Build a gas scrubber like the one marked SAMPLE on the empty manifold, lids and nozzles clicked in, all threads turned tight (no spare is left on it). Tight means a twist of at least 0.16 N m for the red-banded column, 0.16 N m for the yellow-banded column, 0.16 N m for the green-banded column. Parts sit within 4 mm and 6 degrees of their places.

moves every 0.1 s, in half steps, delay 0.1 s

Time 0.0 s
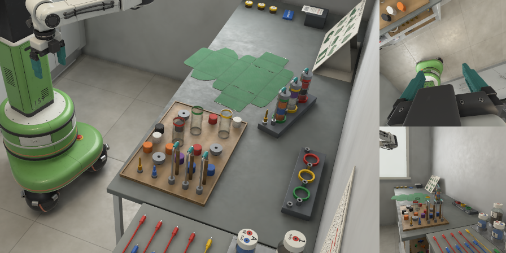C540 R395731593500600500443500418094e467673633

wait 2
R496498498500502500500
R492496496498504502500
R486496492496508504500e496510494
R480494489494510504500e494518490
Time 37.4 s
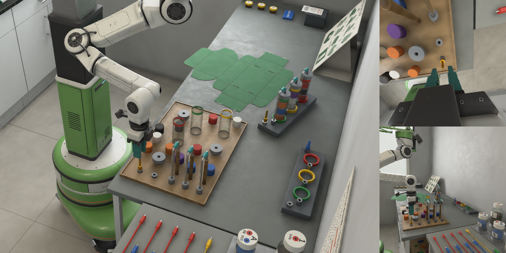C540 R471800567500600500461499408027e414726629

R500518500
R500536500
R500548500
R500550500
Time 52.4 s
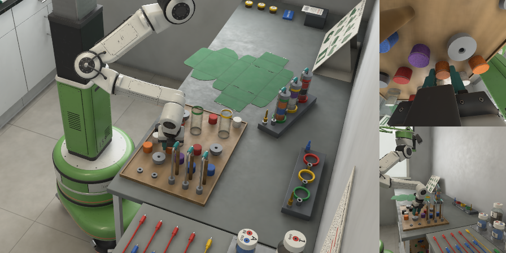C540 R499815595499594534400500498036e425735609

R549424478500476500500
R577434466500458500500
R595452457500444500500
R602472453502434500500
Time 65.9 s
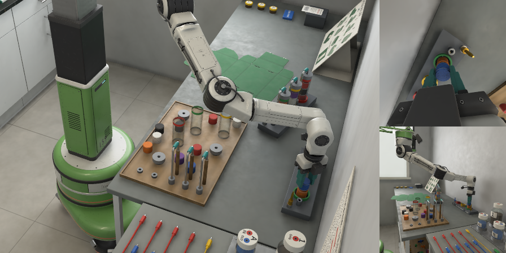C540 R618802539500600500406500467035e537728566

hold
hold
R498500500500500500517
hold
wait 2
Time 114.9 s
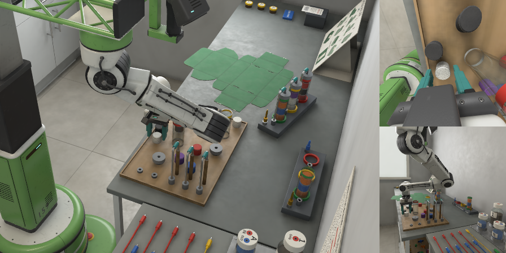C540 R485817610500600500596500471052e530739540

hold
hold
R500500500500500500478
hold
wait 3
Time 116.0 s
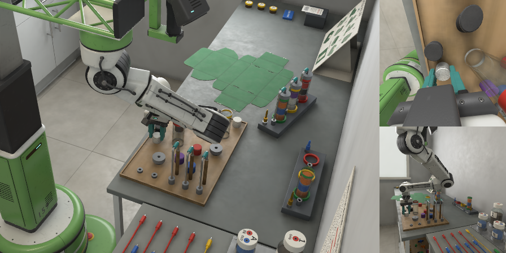C540 R485817610500600500596500471036e530740539

R500464500e510482502
R502434500e518470503
R508408498500502500500e524460501
R518388497e530448495
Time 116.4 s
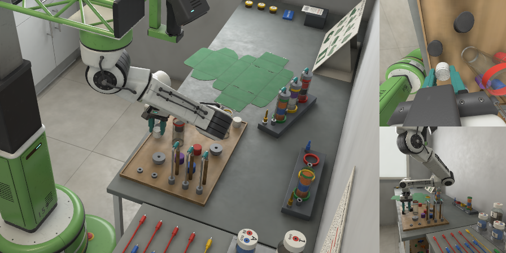C540 R485808610500600500596500471036e532736540

R530380493498504500500e532440489
R548384490498508500500e531436477
R568394486500512500500e527434461
R591412483500516500500e522438445
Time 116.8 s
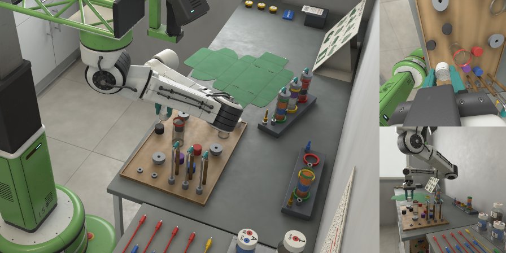C540 R493783608500600500594500466036e538725537

R607434479500522500500e514446434
R619458478498526500500e506460434
R625478476500530500500e498474434
R627494470500532500500e494480436
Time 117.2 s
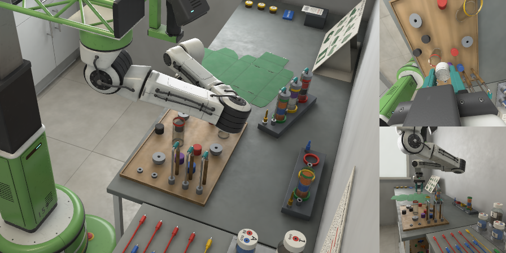C540 R516771604500600500587500451036e542713523

R625502460500534498500e490488438
R622508450500534498500e488490442
R616512440500534498500
R608516429500534500500
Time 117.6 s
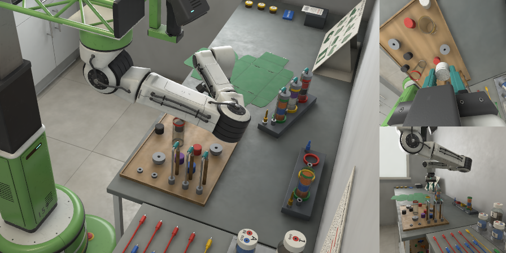C540 R543772595500600500573500431036e540710510

R599522421500534500500
R591528411500534498500e474506443
R583532405500532498500e472504443
R575534400500532500500e470508445
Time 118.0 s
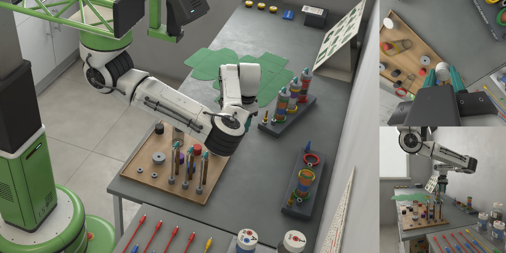C540 R563777577500600500554500416036e535712498

R569538396500530500500e470514451
R565544396498528498500e469516457
R563550398498524498500e473520469
R557558408500520500500e477522479
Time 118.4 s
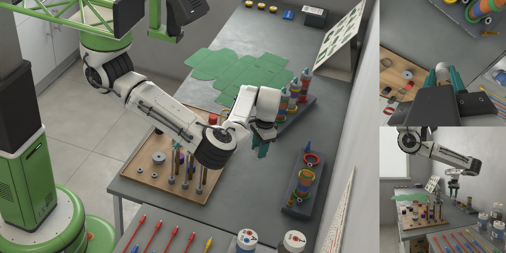C540 R578786556500600500534500406036e529714488

R549568420500516500500e482526489
R536570439500512498500e488528500
R521564467
R508544486
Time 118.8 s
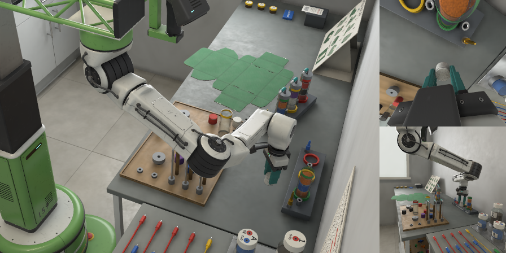C540 R587800540500600500524500403036e525719485

R502520498498500500500
R500502500
hold
hold
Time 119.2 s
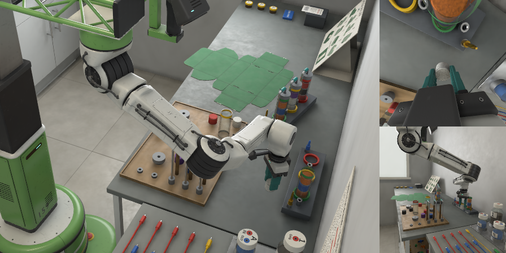C540 R588804539500600500524500403036e524722486

B500503500
B500513500
B500526500
B501537500
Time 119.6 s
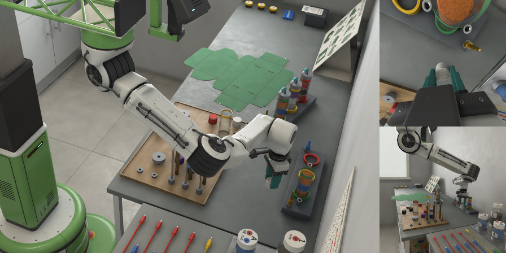C540 R589804542500600500524500403036e525722488

B501544500
B501548500
B500547500
B500541500
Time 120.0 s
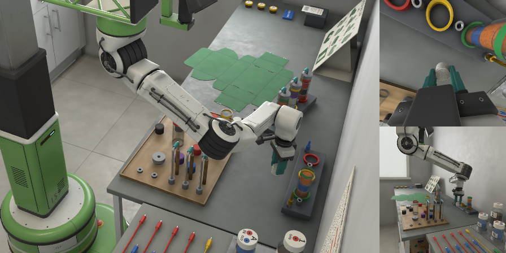C540 R597804561500600500524500403036e533722505

B500531500
B500518500
hold
hold
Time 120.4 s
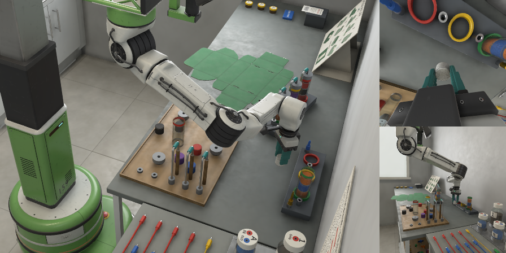C540 R602804571500600499524499403036e538722518

hold
hold
hold
hold
R518494493500496500500
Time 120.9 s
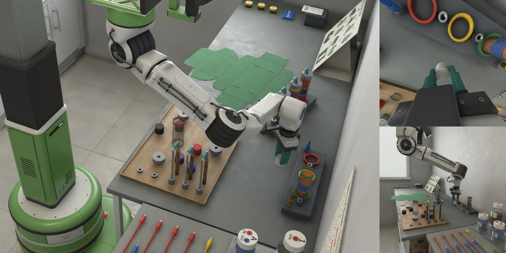C540 R602804571500600500524500403036e538722518

R539490485500492500500
R563484476500486500500
R579482471500480500500
R587482469500478500500e536474551
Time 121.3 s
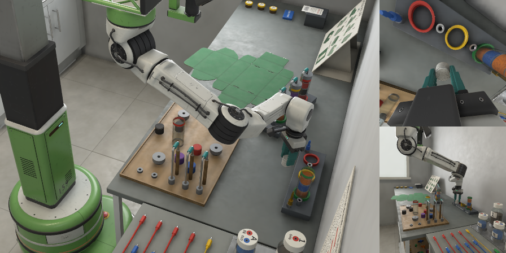C540 R609802568500600500530500404036e541720521

R581490471500480498500e538478557
R557508478500486498500
R530526487
R510526496500498500500
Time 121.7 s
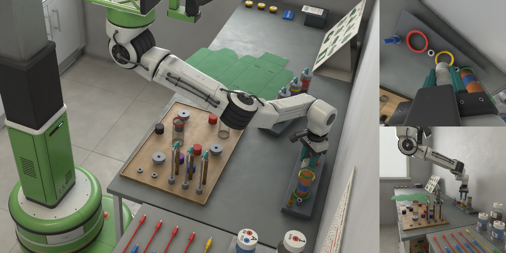C540 R625801562500600500542500409036e548717533

R502516500
R500508500
R500506500
hold
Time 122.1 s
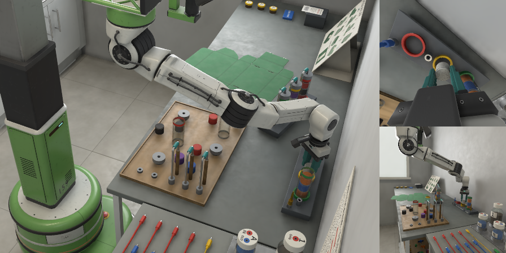C540 R627805561500600500543500410036e549719537

hold
hold
R498506500
R498516500
R498520500500500498500
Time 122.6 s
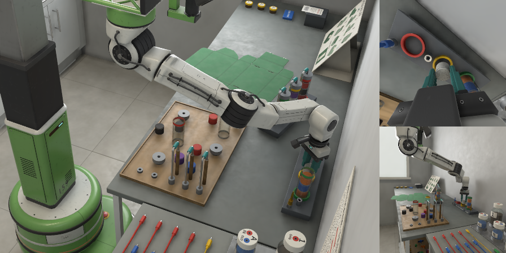C540 R626806561500600500543500410036e549719537

R498520500
R498518498
R500516500
hold
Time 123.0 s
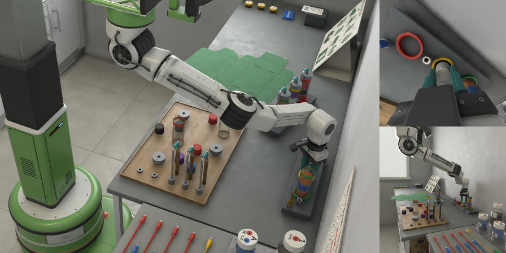C540 R626810561500600500543500410036e548722538

R500502502
R500500500
hold
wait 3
R500502502
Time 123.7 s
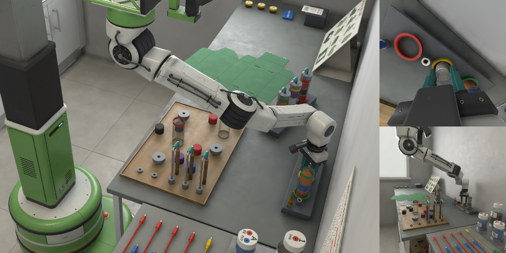C540 R626812561501600500543500410036e548723539

hold
hold
hold
R500500500
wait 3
R500500500500500500517
hold
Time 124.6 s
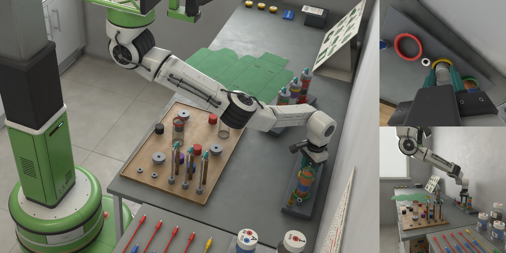C540 R626812561500600500543500410036e548723540

hold
hold
hold
hold
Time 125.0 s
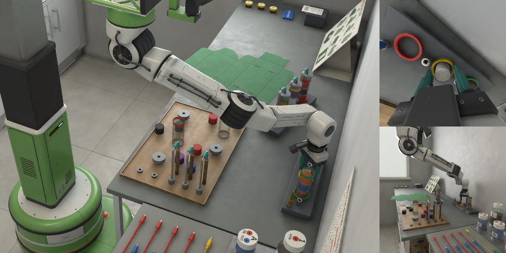C540 R626812561500600500543500410053e549723540

R498490502
R496470506500498500500
R485454520500494500500
R462452549500484500500
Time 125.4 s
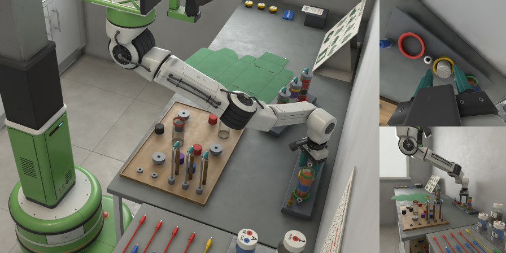C540 R626808563500600500544500410053e548722538

R439460578500472500500e489484460
R425472598500464500500e493488474
R421480603500458500500e498490488
R419486605500452502500
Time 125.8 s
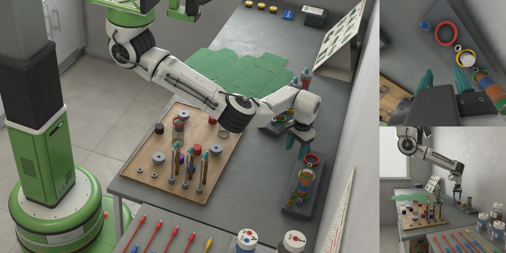C540 R613800580501600500562500422053e546718530

R419486605500448502500
R418488607500448502500e513496526
R419488605500448500500e517494535
R419488605500448500500e519494543
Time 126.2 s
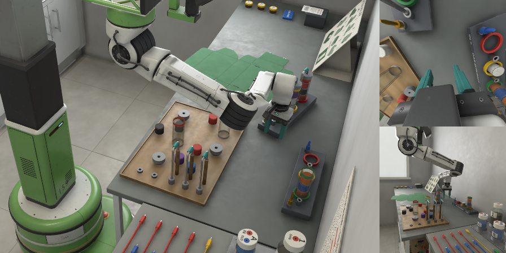C540 R596798602500600500586499450053e548718532

R419488605500448502500e520496553
R421492605500452502500e520498561
R423500604500456500500e516504567
R427520598500462500500e510516572
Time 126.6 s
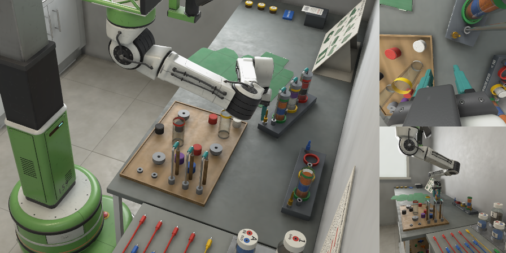C540 R579796624500600500599500484053e552717543

R437540580500472500500e504524566
R460554551502484500500
R481554523
R494538508500498500500
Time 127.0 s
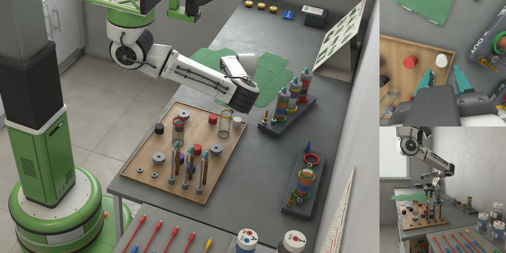C540 R568804638500600500600500502053e553721556

R498520502
R500508500
R500506498
hold
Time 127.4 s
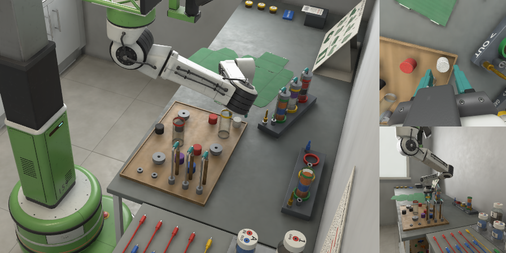C540 R567809639500600500600500502053e552724558

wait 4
R500498500
hold
hold
R500516502
R500534504
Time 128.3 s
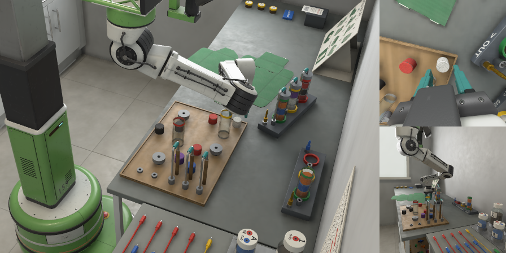C540 R567809639500600500600500502053e552725558

R500540504
R500534502
R500520500
hold
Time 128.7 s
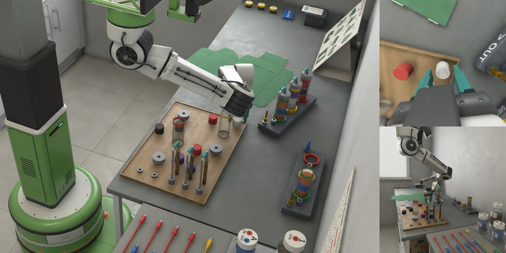C540 R568816639500600500600500502053e550729560

hold
hold
R498500500502500502478
hold
R500500500500500500500
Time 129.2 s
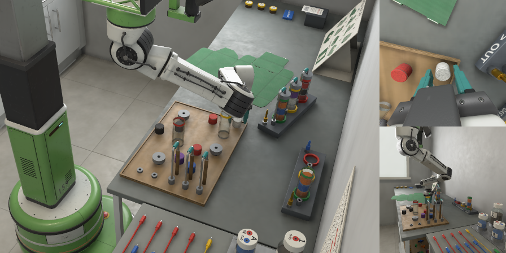C540 R568817639500600500600500502053e550729560

hold
hold
hold
hold
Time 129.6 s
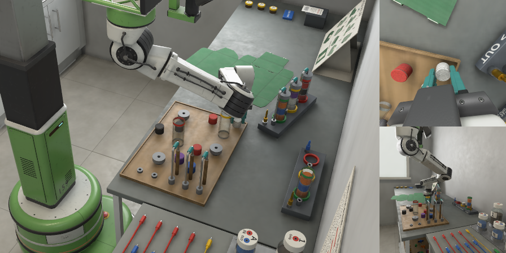C540 R568817639500600500600500502036e550729560

hold
R502486496500502500500e506488496
R506466492e510476486
R521446475500508500500e511468468
R538436447500516500500e508466446
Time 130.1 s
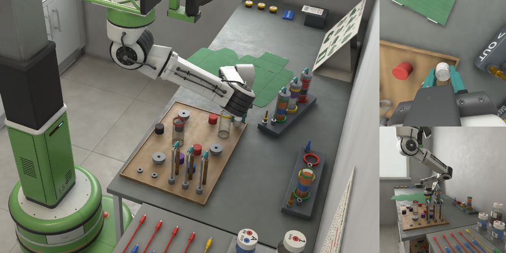C540 R568814638500600500600500501035e551727559

R557434424500524500500e504462430
R567438412500530500500e500462426
R573444404500536500500e494468428
R575450400498542502500e490470434
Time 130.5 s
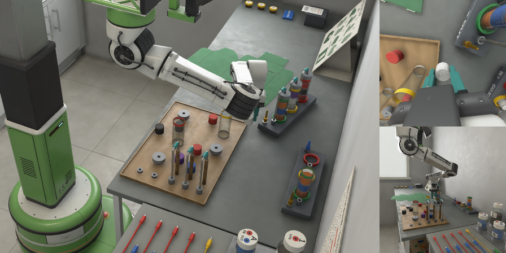C540 R579801624500600500599500485035e552719546

R575456398498544502500e488472440
R577462396500548500500e488474446
R577472394500548500500
R579480395498548500500
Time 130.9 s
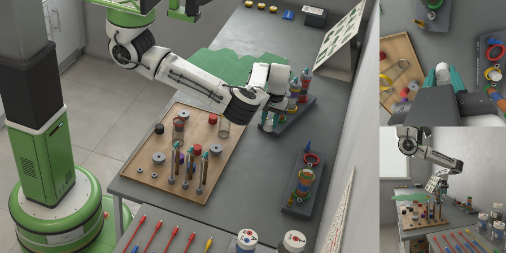C540 R595792603500600500589500455035e549714533

R579488395498548500500
R579496395498546498500e496492486
R577508396500542498500e502492496
R575518400500536498500
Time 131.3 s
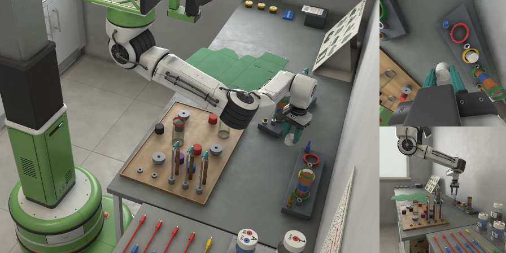C540 R612789580499600500568500427035e547712527

R563530416500528500500
R544542443498518500500
R523540469498508498500
R508528488
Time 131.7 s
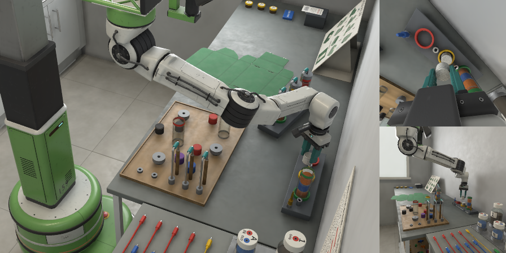C540 R625795563499600500551501414035e549714531

R502516498
R500508502500500500500
R500504502
R500502502
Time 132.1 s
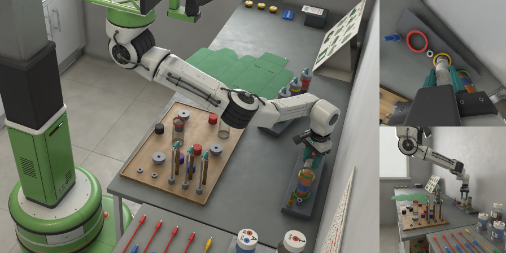C540 R626799561500600500550500413035e549717533

hold
hold
hold
R500506502
R500512502
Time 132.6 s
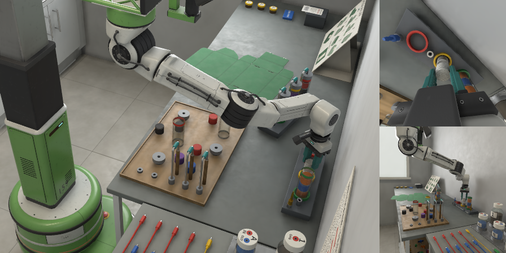C540 R626800561500600500550500413035e549717534

R500516502
R500514500
hold
hold
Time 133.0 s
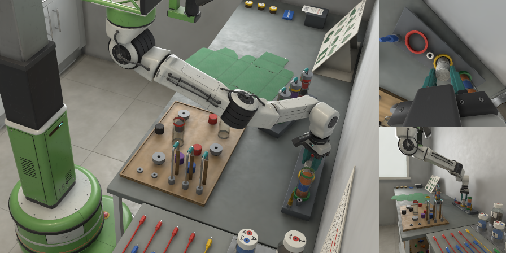C540 R626803562500600500550500413035e549718535

hold
R498500500500500500517
hold
hold
R500500500
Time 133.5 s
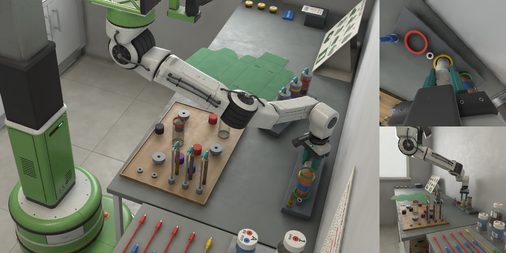C540 R626803562500600500550500413040e549719535

hold
hold
R498488500
R494468502
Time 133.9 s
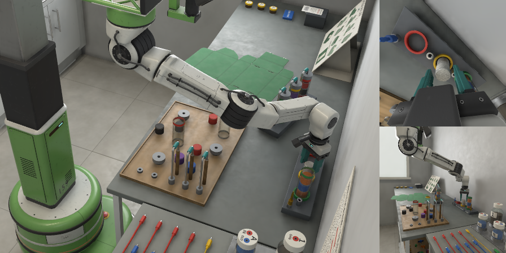C540 R626803562500600500550500413052e549719535

R472452505498500502500e491470456
R436450510498498504500
R401458515498498506500
R383466518496496508500e458488423
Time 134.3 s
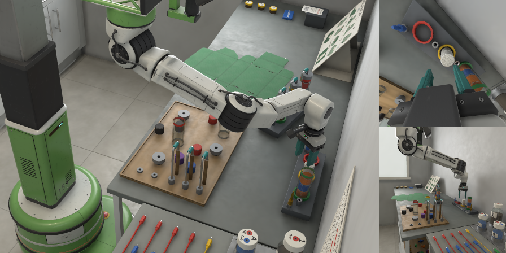C540 R617794563498600499551500414052e546714526

R375472520496496510500e460490435
R369478520496496512500e462492445
R367484522494496512500e465498455
R369490522494496512500e471500465
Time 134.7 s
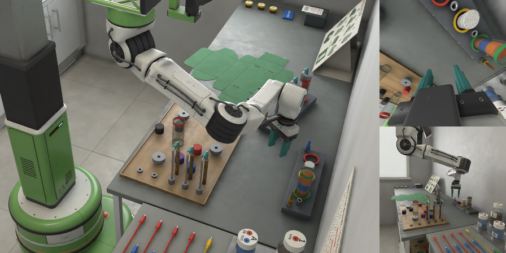C540 R591788567492600495553500415052e537712512

R369496522494496512500e473504471
R369500522494496512500e477506477
R367506522494496514500
R369510520494496514500
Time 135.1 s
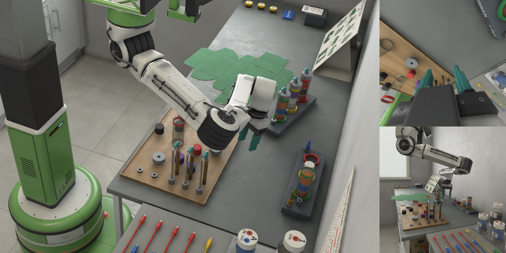C540 R564788572486598490555500417052e531713505

R369516522494496512500
R371522522492496512500e490528504
R373526522494496510500e492532508
R375532520494496510500
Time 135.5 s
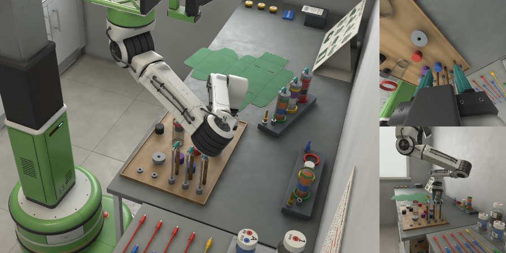C540 R537791576478596484558500418052e528718504

R381538518496496510500
R391544518496496508500
R413548515
R444550510498500502500
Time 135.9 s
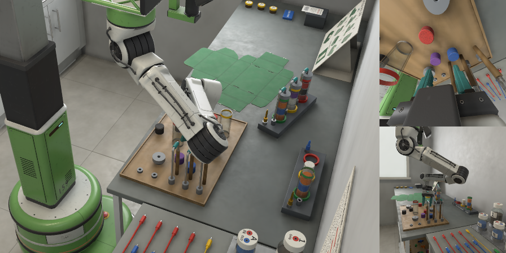C540 R513800580473594480560500420052e525728507

R472542505498500502500
R490528502
R498514500
R500508500
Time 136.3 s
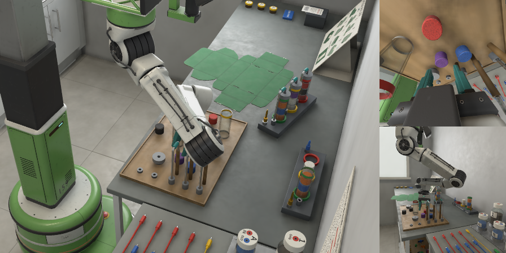C540 R507808581473594479560500420052e523734509

hold
hold
R500500500
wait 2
R500518502
R500536502
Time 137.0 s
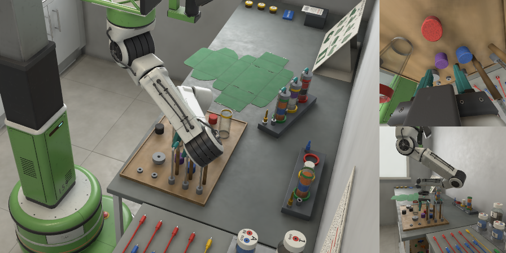C540 R508809581473594479560500420052e523734509

R498542502
R498534502
R500520500
hold
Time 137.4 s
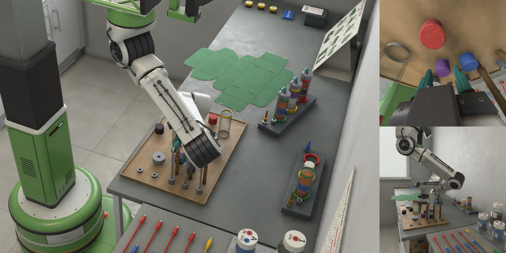C540 R507816581472594479560500420052e522738511

hold
hold
R500498500500500500479
hold
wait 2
